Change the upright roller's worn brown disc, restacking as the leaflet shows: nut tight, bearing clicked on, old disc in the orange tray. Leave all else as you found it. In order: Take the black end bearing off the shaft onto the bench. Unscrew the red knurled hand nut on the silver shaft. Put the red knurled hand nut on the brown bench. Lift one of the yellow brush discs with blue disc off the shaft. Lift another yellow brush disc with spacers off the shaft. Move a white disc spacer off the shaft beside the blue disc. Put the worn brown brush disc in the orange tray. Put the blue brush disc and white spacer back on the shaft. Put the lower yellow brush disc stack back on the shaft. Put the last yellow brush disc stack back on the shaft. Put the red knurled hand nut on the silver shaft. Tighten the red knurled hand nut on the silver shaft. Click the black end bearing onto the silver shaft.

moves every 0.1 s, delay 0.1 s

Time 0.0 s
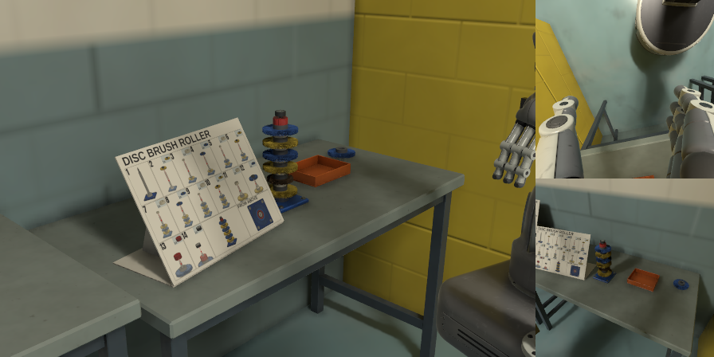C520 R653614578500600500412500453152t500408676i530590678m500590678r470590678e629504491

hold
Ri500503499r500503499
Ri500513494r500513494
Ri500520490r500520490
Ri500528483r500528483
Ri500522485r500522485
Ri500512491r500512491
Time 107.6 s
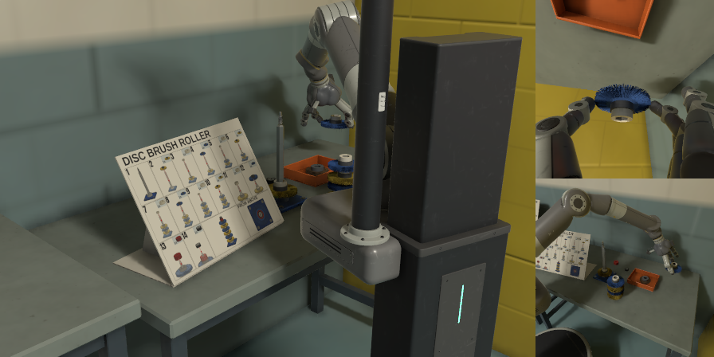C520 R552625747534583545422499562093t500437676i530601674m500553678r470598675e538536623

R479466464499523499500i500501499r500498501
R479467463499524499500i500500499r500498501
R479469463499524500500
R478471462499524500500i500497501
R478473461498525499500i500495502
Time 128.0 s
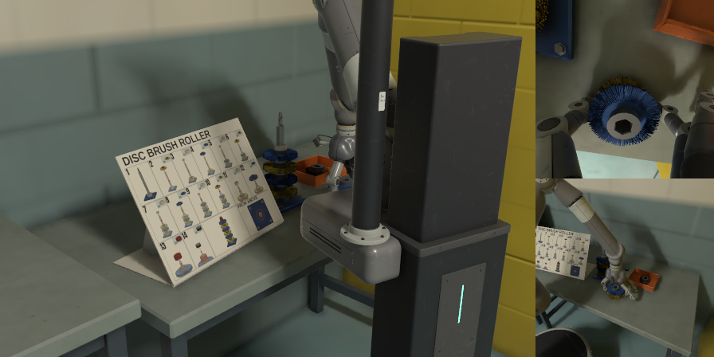C520 R555659663500600500556500583093t500436676i530615665m500552678r470614665e537516599

R499469500i500492505m500481498r500492505
R496458500500501500500t500513500i500493504r500492505
R494451500i500496502r500492505
R490448500499501500500i500495503r500492505
R487448500499501500500i500494503r500494503
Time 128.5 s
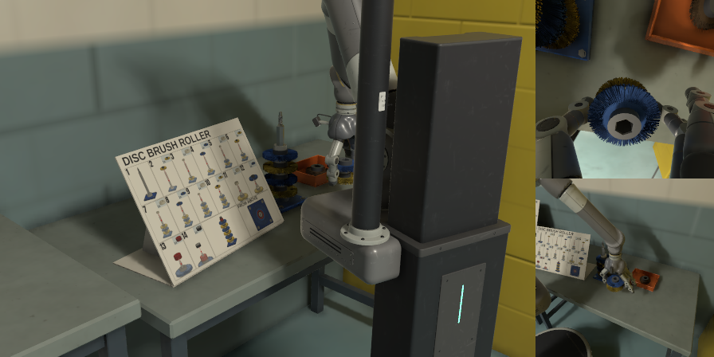C520 R553639663500600501557499582092t500437676i530605672m500553678r470602673e540507584

R485449499499502500500
R482450499
R480451498499501499500i500497501r500497501
R477452497499502499500i500496501
R473453497499502500500
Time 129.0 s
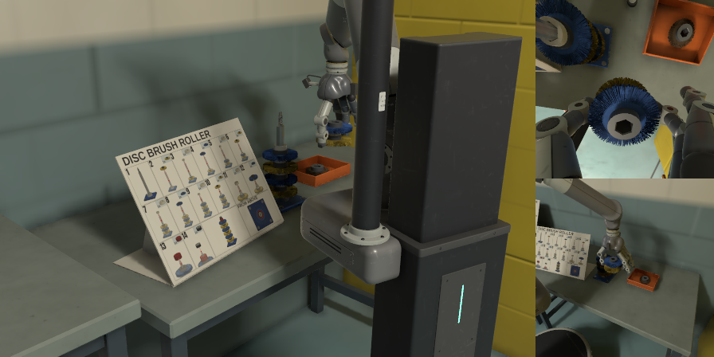C520 R543612662500600501559499580092t500437676i530597675m500553678r470596676e548501571

R470456496499501500500
R465461495499501500500
R459466493499502500500
R456475491
R453487490500501500500
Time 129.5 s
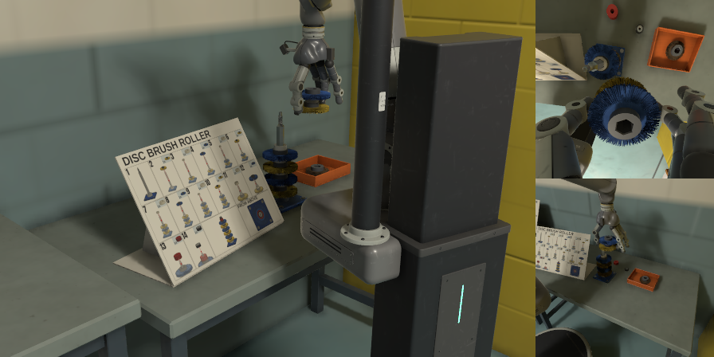C520 R524590659500600500562500578092t500437676i530595676m500552678r470595676e550500566

R458495492
R470499494
R484500497
hold
R499500500
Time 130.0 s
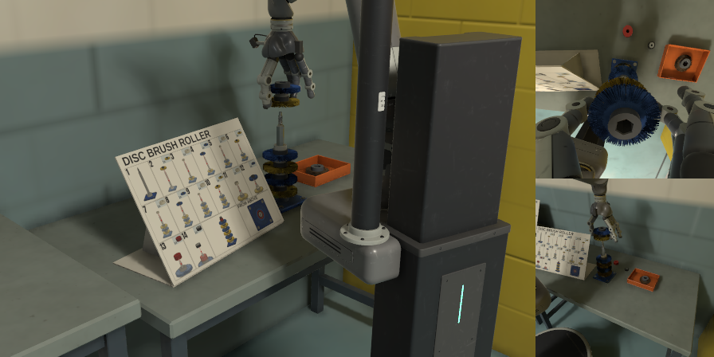C520 R508588656501600500563499578092t500437676i530595676m500552678r470595676e546501566

hold
hold
R500506500500499499500
R500513499501498499500
R500519499501498499500
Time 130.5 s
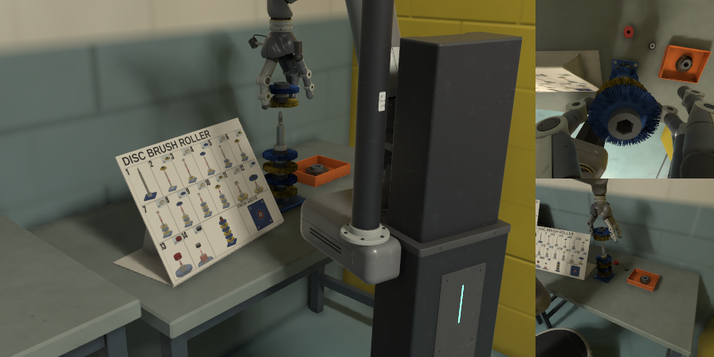C520 R508590656501600500562499578092t500437676i530595676m500552678r470595676e545501566

R500522499501499499500
R500523500
R500522500e491502502
R501520500
R500518500
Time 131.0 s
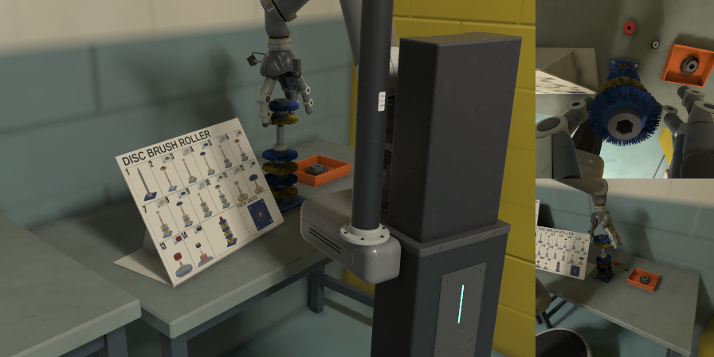C520 R508602655502600501561498579092t500437676i530595676m500552678r470595676e541502568

R500519500
R500521499
R500520498
R500518498
R500515498
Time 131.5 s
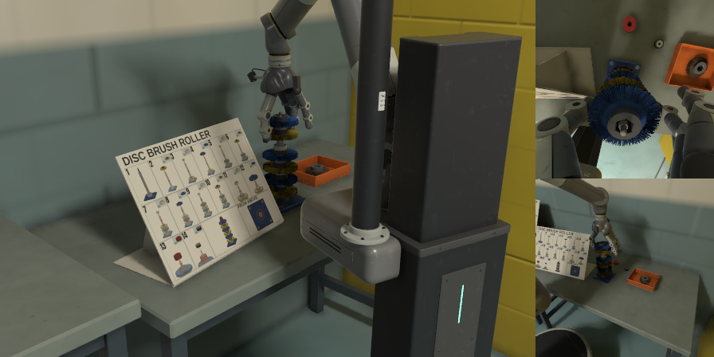C520 R508613656502600502561497579092t500438676i530595676m500553678r470595676e537504570

R500511498
R500506498
hold
hold
R500500499t500506500m500490499
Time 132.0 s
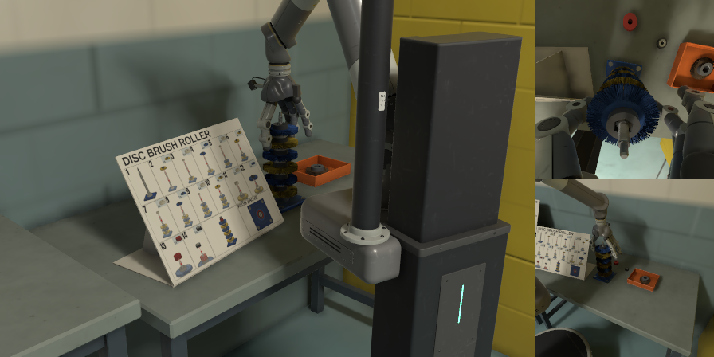C520 R508617656502600502561497579092t500438676i530595676m500554678r470595676e536504571

Rt500499500m500499500
Rt500498500m500501500
R500499499t500497500m500502500
R500499499t500496501m500503500
R500499499t500496501i500502499m500504500r500502499
R500494500t500499500
R500487500i500507497m500504500r500507497
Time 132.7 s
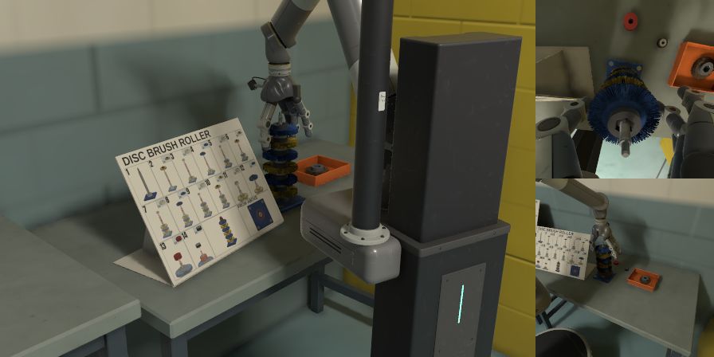C520 R508616655502600501561498579102t500433677i530595675m500558678r470596676e537504571

R500477500t500499499i500517491m500509500r500516491
R500470500i500520488r500519489
R501474500t500497500i500519488r500516489
R500482501i500513491m500502500r500513490
R500491501t500498500i500508494r500509492
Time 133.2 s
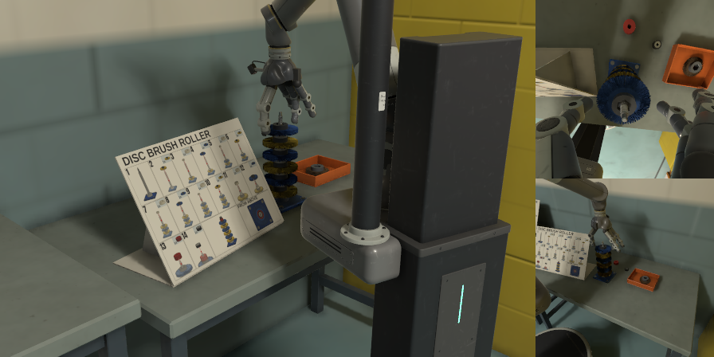C520 R508604655502600502561497579112t500432676i530619662m500567678r470616664e542502568

Ri500504497
Rr500504497
hold
R500499500t500504500i500502498m500496500
R500492500t500512500m500488500
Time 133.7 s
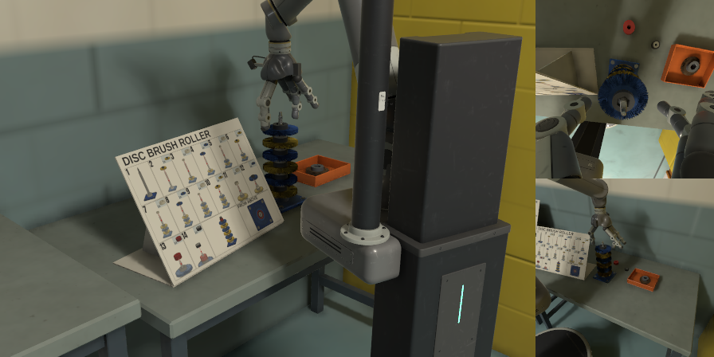C520 R508602656502600502561497579113t500431676i530623659m500568678r470625656e542502568

R500482500m500488500
R500471500m500488500
R499464501500498500500t500505500m500488500
R492472507500485500500t500504500m500488500
R484485514499472500500t500506500m500488500
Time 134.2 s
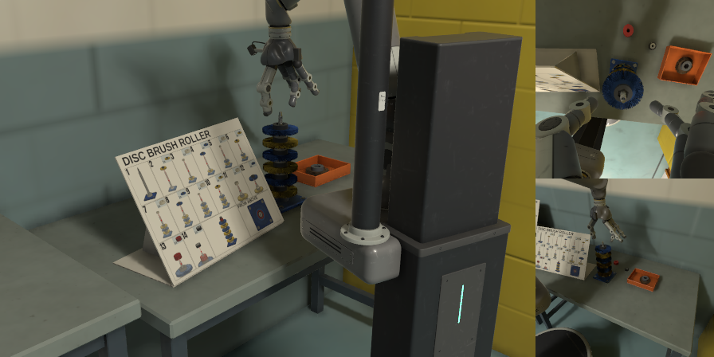C520 R508589656501600502558497582085t500442676i530622659m500550678r470625657e545501566

R479496520499462499500t500508500m500488500
R478499521499457500500t500509500m500495500
R479500520499456500500t500511500m500495500
R479500520500456500500t500511500
R479501519500456501500t500501499i500502498m500496499e484511518
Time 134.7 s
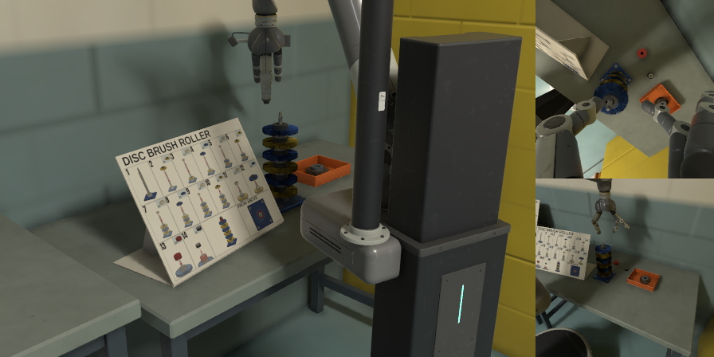C520 R496586667501600501485499599062t500453676i530622659m500538678r470625657e534506577

R479500518500456501500t500504499i500500499m500491498r500498502
R479500518500456500500t500501500i500502498m500499500r500499500
R479500519500456500500t500506499i500502498m500495499r500499501
R478501519500456500500t500503500i500505495m500504501r500501499
R478502519500457500500t500503500i500503497r500504496
